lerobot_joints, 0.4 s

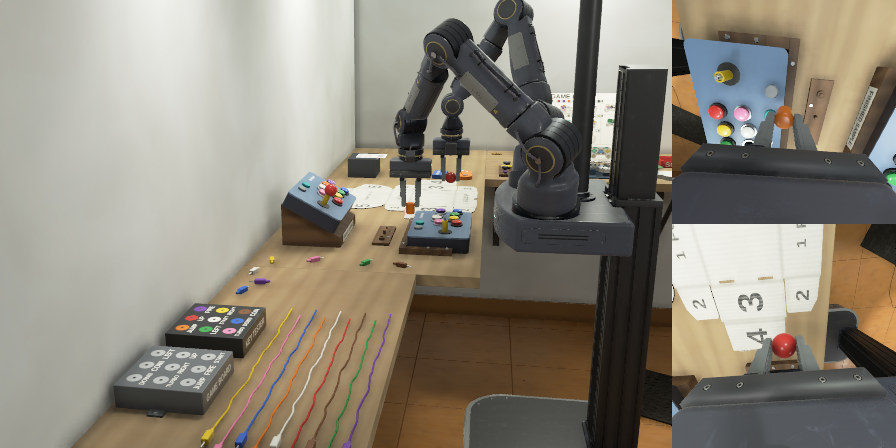R joints 32 16 4 127 -37 33 -87, 309 -351 122, 0 0 -100, -100 0 0, 33. L joints -27 53 11 98 -35 47 -27, 406 -51 115, 0 0 -100, 100 -1 0, 26. Torso joints 568. Base. Camera 221 1979 640, 18 -94 -28, -98 -19 -2
{"right_j1.pos": 31.6, "right_j2.pos": 15.8, "right_j3.pos": 4.4, "right_j4.pos": 127.2, "right_j5.pos": -36.9, "right_j6.pos": 33.0, "right_j7.pos": -86.8, "right_grip.pos": 30, "left_j1.pos": -27.4, "left_j2.pos": 53.4, "left_j3.pos": 10.9, "left_j4.pos": 97.9, "left_j5.pos": -35.2, "left_j6.pos": 47.3, "left_j7.pos": -27.5, "left_grip.pos": 24, "t1.pos": 567.6, "forward.pos": 0.0, "left.pos": 0.0, "turn_left.pos": 0.0}

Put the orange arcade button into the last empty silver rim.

{"right_j1.pos": 31.5, "right_j2.pos": 15.8, "right_j3.pos": 4.4, "right_j4.pos": 127.2, "right_j5.pos": -37.0, "right_j6.pos": 33.1, "right_j7.pos": -86.7, "right_grip.pos": 0, "left_j1.pos": -38.8, "left_j2.pos": 58.8, "left_j3.pos": 12.2, "left_j4.pos": 94.6, "left_j5.pos": -33.2, "left_j6.pos": 47.8, "left_j7.pos": -17.1, "left_grip.pos": 0, "t1.pos": 567.6, "forward.pos": -0.1, "left.pos": -0.2, "turn_left.pos": 0.0}
